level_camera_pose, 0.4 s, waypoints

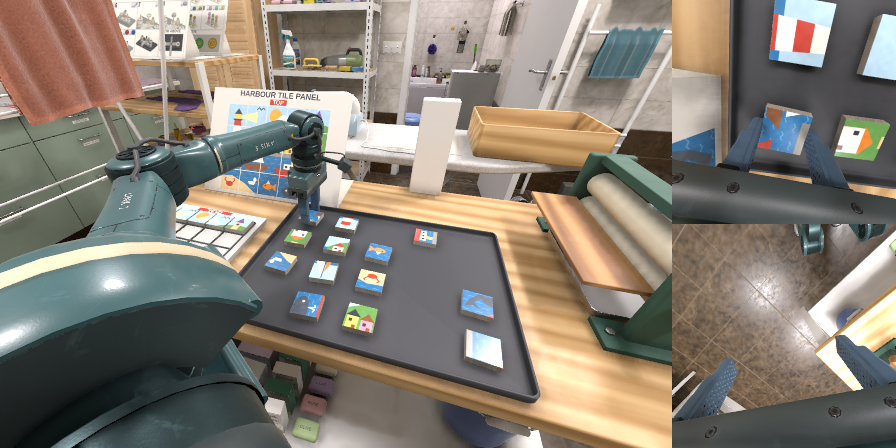R 486 98 -110, 0 100 0, -66 0 75, 110. L -63 369 596, 0 100 1, -36 1 -93, 47. Base. Head 49 34. Camera 1196, 0 56 83, 100 0 0
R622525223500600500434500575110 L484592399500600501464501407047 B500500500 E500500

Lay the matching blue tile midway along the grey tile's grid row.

R622525222 L473583395500600500512500401035
